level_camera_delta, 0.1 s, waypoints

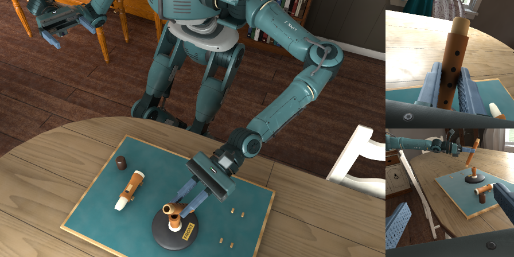R -350 596 815, 70 7 -71, -71 -7 -70, 110. L -21 661 297, -71 27 -65, -68 -8 73, 22. Base. Camera 846, 1 79 62, 100 -1 0

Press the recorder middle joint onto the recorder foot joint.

R500500500 L490486507483512516478 B500500500
